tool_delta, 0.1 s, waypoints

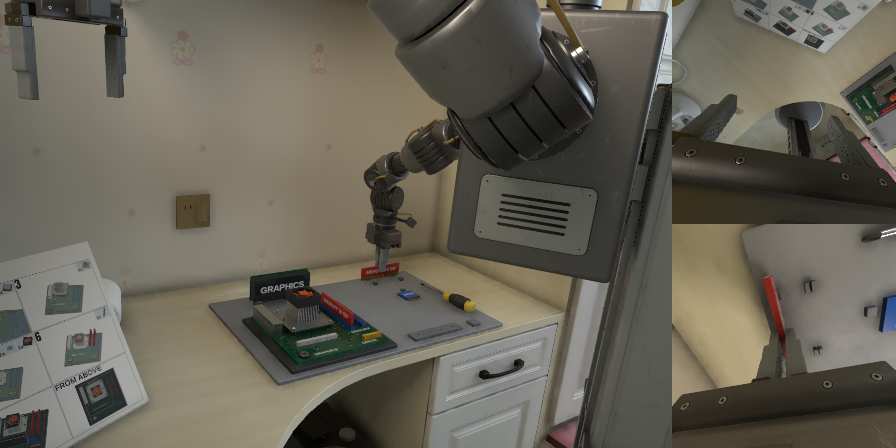R 168 547 1512, 0 100 0, 53 0 -85, 6. L -300 44 661, 0 100 0, 41 0 91, 110. Base. Camera 1351, 2 27 96, 100 -7 0

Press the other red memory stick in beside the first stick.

R499499499500500500494 L500500500 B500500500
